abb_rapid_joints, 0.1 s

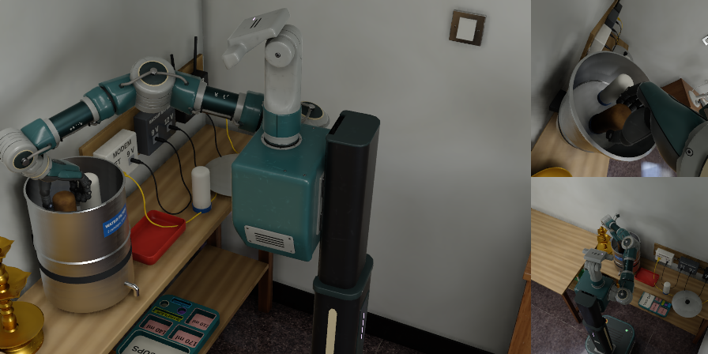R joints 107 -12 -113 55 -70 115 -16, 538 83 280, -1 0 -100, -25 -97 0, 55, tips 15 12 125, 21 81 126, 4 81 126, -13 82 122, -27 84 110. Torso joints 641. Base. Camera -392 1258 1331, 29 -77 -56, -93 -36 1
MoveAbsJ [106.6,-11.8,-113.2,54.9,-70.4,115.0,-16.2], vmax, fine, tool0;
g_MoveTo 54.8;
Set_thumb [15.4,11.6,124.9];
Set_index [21.2,81.5,125.9];
Set_middle [3.8,81.3,125.8];
Set_ring [-12.8,81.8,121.6];
Set_little [-27.2,83.8,109.7];
Set_torso [641.5];
Set_base [0.0,0.0,0.0];

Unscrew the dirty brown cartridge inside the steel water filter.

MoveAbsJ [106.5,-12.0,-113.2,54.5,-70.5,115.1,-16.5], vmax, fine, tool0;
g_MoveTo 53.4;
Set_thumb [15.3,12.6,124.4];
Set_index [21.2,79.9,125.4];
Set_middle [3.8,79.2,125.3];
Set_ring [-12.8,80.4,121.7];
Set_little [-27.1,83.3,109.7];
Set_base [0.2,0.0,0.0];
